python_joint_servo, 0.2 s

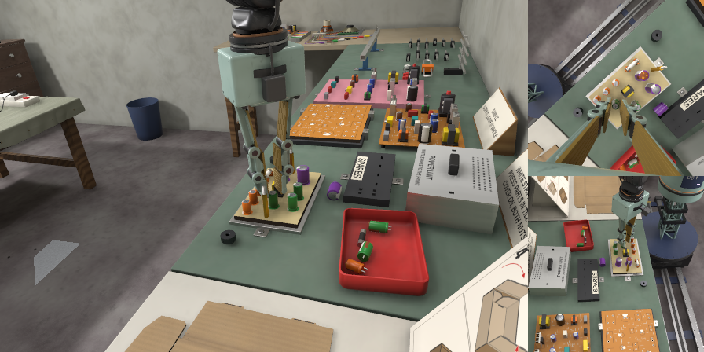R joints 39 46 114 0 21 -79, 572 -447 69, 0 0 -100, 63 -78 0, 23. Torso joints 160. Camera -7 -660 417, 82 32 -48, 32 -94 -9
arm.servo_j([0.689, 0.794, 1.988, -0.001, 0.359, -1.372])
arm.gripper.move(0.023)
torso.move(0.160)

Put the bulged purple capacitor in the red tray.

arm.servo_j([0.682, 0.769, 1.973, -0.002, 0.400, -1.469])
